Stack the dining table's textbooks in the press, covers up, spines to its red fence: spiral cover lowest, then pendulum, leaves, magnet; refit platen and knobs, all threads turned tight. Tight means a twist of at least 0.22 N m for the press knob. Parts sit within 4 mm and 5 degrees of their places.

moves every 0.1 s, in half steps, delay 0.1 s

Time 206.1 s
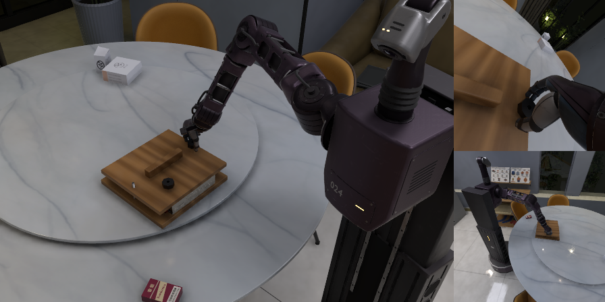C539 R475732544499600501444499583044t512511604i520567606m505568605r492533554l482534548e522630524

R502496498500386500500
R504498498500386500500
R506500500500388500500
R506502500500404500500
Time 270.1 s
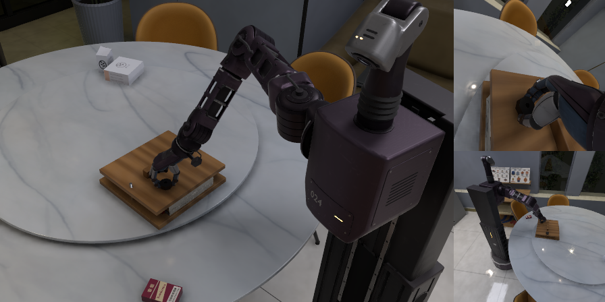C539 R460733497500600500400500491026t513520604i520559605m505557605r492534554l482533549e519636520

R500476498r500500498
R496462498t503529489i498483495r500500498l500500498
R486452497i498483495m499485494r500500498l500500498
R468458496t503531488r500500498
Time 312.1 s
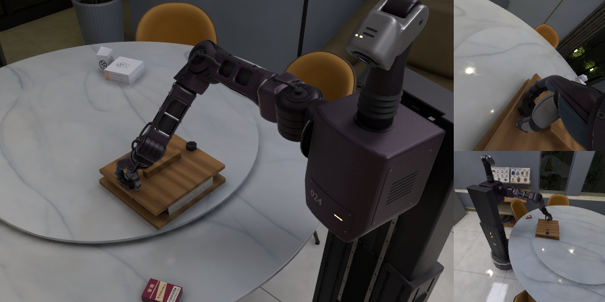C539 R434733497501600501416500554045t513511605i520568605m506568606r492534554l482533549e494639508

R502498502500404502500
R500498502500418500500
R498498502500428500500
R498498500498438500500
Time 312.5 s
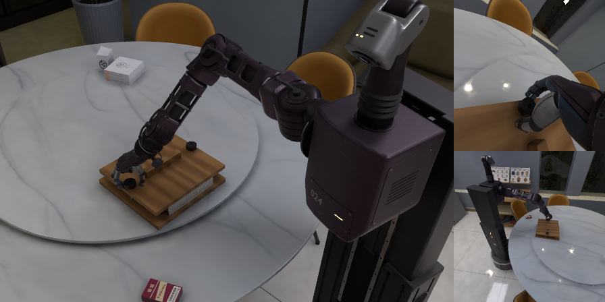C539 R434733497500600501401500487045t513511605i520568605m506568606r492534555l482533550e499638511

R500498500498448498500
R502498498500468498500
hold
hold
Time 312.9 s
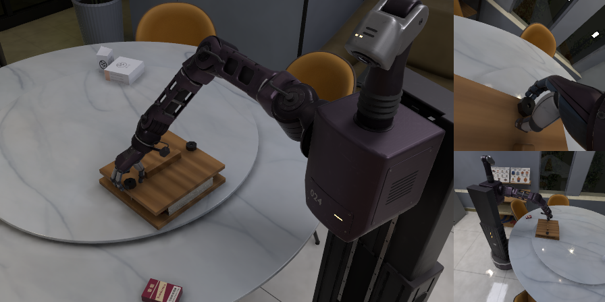C539 R434733497500600500412501452045t513511605i520568605m506568606r492534555l482533550e496638510

R498498500t500504500i500496500m500496500
Rt500512500i500488500m500487500
R498498500t500512500i500488500
Rt500503499i499498499m500498499
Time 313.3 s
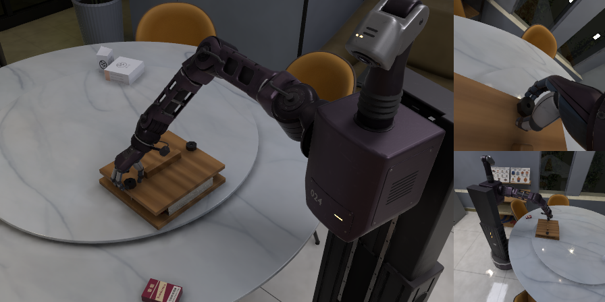C539 R434733497500600500412500452036t513515605i520563606m506563606r492534555l482533550e496638510

Rt501514496i498494498m499494497r500500499l500500499
R502498500500504500500t503529489i498487496m499487494r500500497l500500498
R500498500500520500500t504537484i498481494m499482492
R500496500500538502500t504535484i498481494l501500498
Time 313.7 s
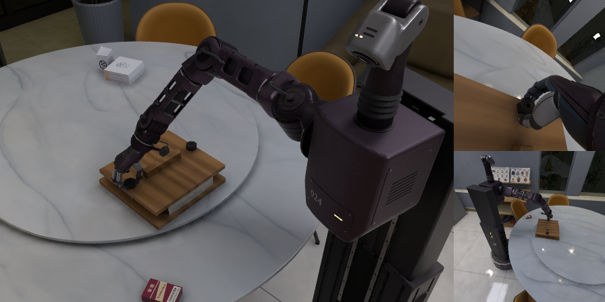C539 R434733497500600500412500452028t513520604i520560605m505560605r492534554l482533549e496638509

R500496498500556500500t504537483i497479493m499480491r500500498l501500498
R500498500500568500500r500500498
R500498500500576500500r500500498l500500498
R500496500502590502500m501480492r500500498l500500498
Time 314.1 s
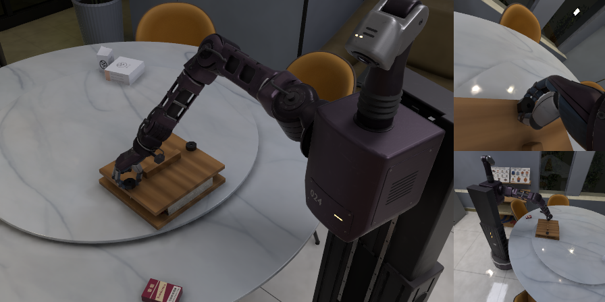C539 R434733497501600500401501486026t514520604i520559605m503559605r492534551l483533546e498637510

R500498500502604500500
R500498500502612500500t502537482m501481492r500501498l500501498
R502498500502614500500
R502498502502614500500e445520454
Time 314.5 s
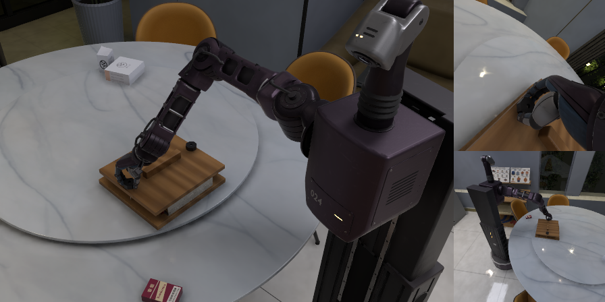C539 R434733497500600500416500555026t514520604i520559605m505558605r492534549l482534544e494639508

R502498502502614500500
R500496502502614500500t504537483i497481494r500501499l500501499
R502498502502612500500
R502498500502614500500e453524435
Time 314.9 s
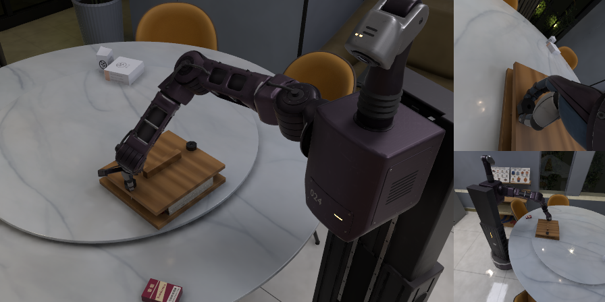C539 R434733497500600500492500600026t509519604i520558605m506559605r492535548l482535543e481645495

R502498500502608500500t507536485i498484495m499482493r499501499e453518429
R502498498500586500500t507535485m499483493
R502498498500558502500t508534486i498485495e473512456
R502498498500532500500t509532487
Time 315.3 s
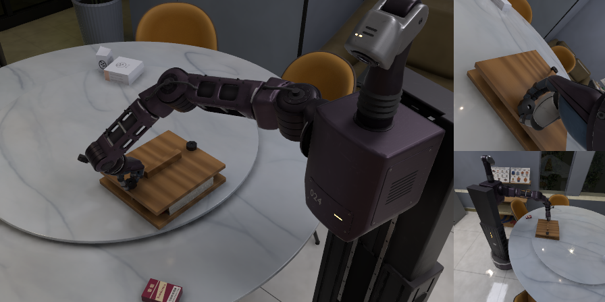C539 R434733497500600500553500585026t508520604i520558605m506560606r491536547l482535542e474648485

Rm499483493
Rt508531488
Rt508532487
Rt508533486m499482492
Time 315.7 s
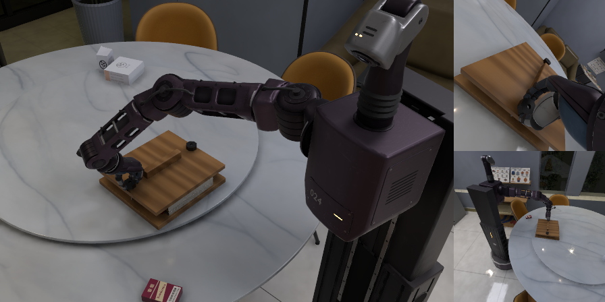C539 R434733497500600500565500576027t510520604i521558605m506559606r491536547l482535542e472649481

hold
hold
R504496502
Rt507534485i497483494
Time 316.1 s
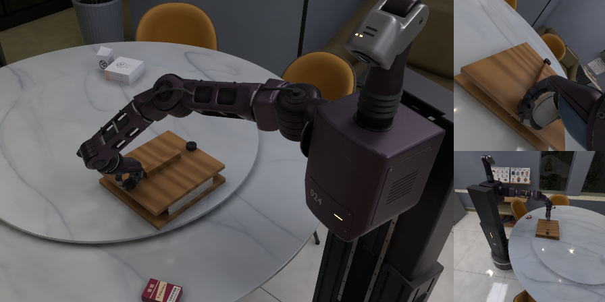C539 R434733497500600500564500576027t512520604i521558605m506559605r491536547l482535542e472649482

hold
Rt506535485
hold
hold
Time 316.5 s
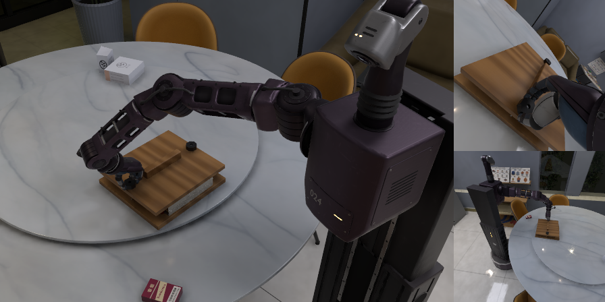C539 R434733497500600500564500576027t513519604i520558605m505559605r491536547l482535542e473648482

Rt503519495i499491498m499491497
R504496500500496500500t501500500i500499500m500499500
R504498500500482500500t500498500i500502500m500502500
R504498500500460500500t500497500i500504500m501504500
R502498500502430500500t500491500i500510500m500510500r500500501l500500501
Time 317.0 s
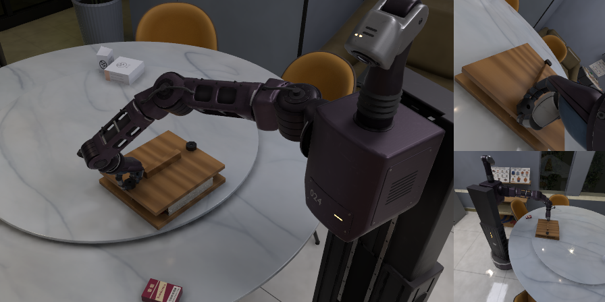C539 R434733497500600500560500580030t513517605i520559605m505559606r491536547l482535542e473648483

R502498500500404500500i500507500m500507500r501497503l501498503
R504498498498390500500r500499504l500499503
R504498498498386500500t499500500r500499503l501498505
R502498498500386502500t500502500r500500505l500500503
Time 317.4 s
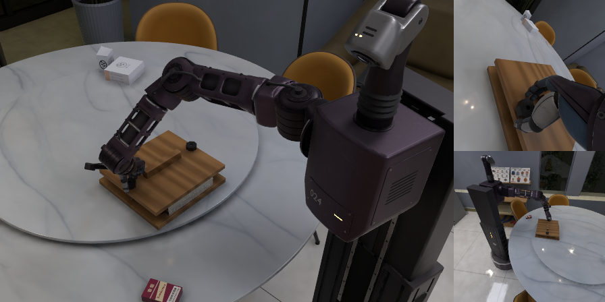C539 R434733498501600500503500600047t513508605i520567605m505568605r492534549l482534545e479643493

R502498498500386502500l500500502
R502500498500386500500r500500504l500500501
R502500498500386500500t500501500r500500502l500500501
R502498500498386500500
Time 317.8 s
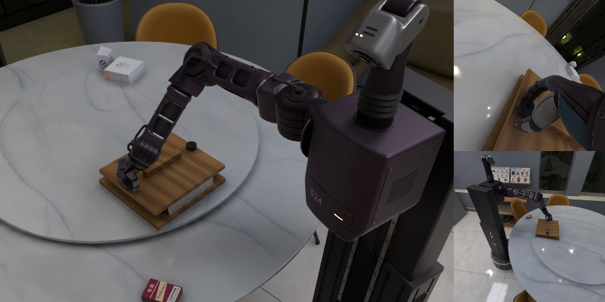C539 R434733497500600501429500570045t513510605i520567605m505568605r492534554l482534548e491640505

R502498502498388500500l500500501
R502498502500390500500
R500498500500396500500
R498496500500414500500
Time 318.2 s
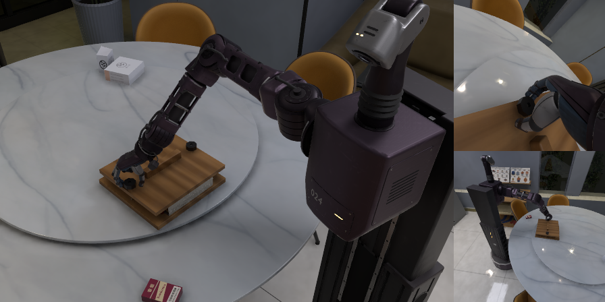C539 R434733497500600501400500497044t513511605i520567605m505568605r492534555l482533549e499638511

R500498500498440500500
R502498500500468500500
R498496498500488500500
hold
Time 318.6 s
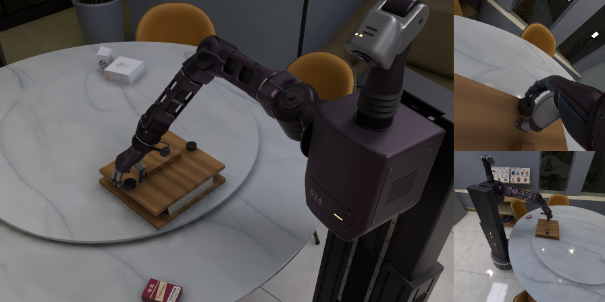C539 R434733497500600501412500452044t513511605i520567605m505568605r492534555l482533549e496638510

hold
hold
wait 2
R498498498
hold
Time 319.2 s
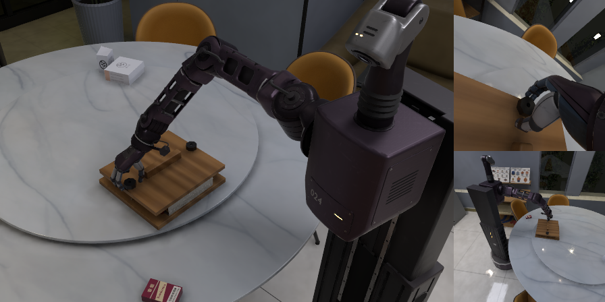C539 R434733497500600500413501451044t513511605i520567605m505568605r492534555l482533549e496638509

hold
hold
Rt500511500i500489500m500489500l501499501
Rt500512500i500488500m500488500
Rt500511500i500489500m500489500
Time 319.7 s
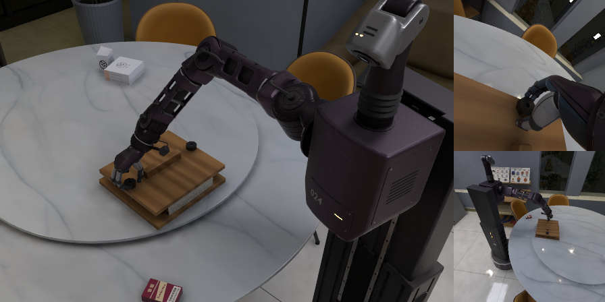C539 R434733497500600501413501451034t513516605i520562606m505562606r492534555l482533550e496638509

Rt501508498i499496499m500497498r500500499l500500499
R502500498500502500500t502524492i498489496m500491495r500500497l500500498
R502500498500504500500t504537483i497483493m499484492
R500498498500518502500t505536483i497481493m499483492l501500498
